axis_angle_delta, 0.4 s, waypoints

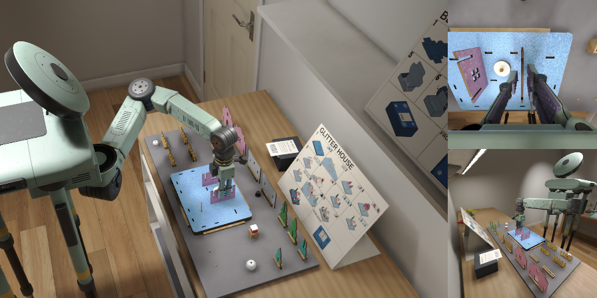R 633 -48 94, 0 -1 -100, -1 -100 1, 18. Base. Camera 173 -1180 1405, 28 69 -67, 93 -36 2

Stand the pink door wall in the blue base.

position: 0.1 0.2 3.1; rotation: -0.01 0.00 -1.00 0.5
